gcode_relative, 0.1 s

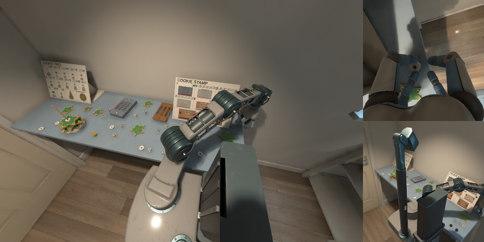R -354 -525 39, 0 0 -100, -49 87 0, 40, tips 0 -31 157, 27 0 156, 0 28 156, -30 0 156. Base. Head -78 50. Camera -44 87 703, 14 -63 -77, -98 -21 0

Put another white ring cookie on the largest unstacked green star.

G91 G1 X7.4 Y14.2 Z8.3 A0.0 B0.0 C0.0 S38.0
